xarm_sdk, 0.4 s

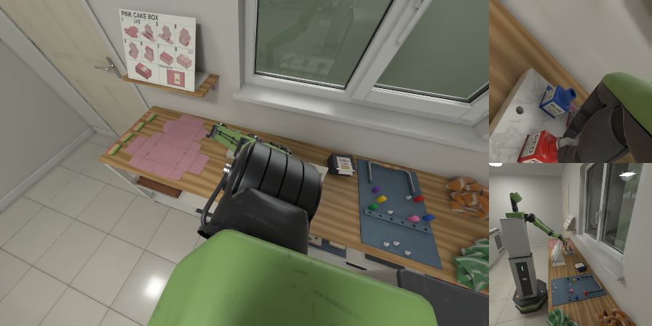R 311 -660 853, -28 0 -96, -11 -99 3, 0, tips 15 37 124, 16 59 126, 7 44 68, -10 41 60. Base. Head -72 56. Camera 72 -68 1603, 17 -53 -83, -95 -31 0
arm.set_servo_cartesian([311.2, -660.4, 852.9, 178.2, 16.2, -6.7])
arm.set_gripper_position(0)
arm.move_thumb(15.0, 36.8, 124.2)
arm.move_index(15.5, 59.4, 126.0)
arm.move_middle(6.7, 43.5, 68.1)
arm.move_ring(-10.3, 41.4, 60.3)
base.move(0.0, 0.0, 0.0)
head.move(-72.0, 56.0)

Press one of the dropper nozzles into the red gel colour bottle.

arm.set_servo_cartesian([310.6, -661.7, 855.5, 178.5, 16.3, -6.8])
arm.set_gripper_position(4)
arm.move_thumb(15.6, 44.9, 121.4)
arm.move_index(17.6, 50.1, 123.6)
arm.move_middle(6.6, 43.6, 67.7)
arm.move_ring(-10.4, 41.2, 59.7)
base.move(-0.1, 0.0, 0.0)
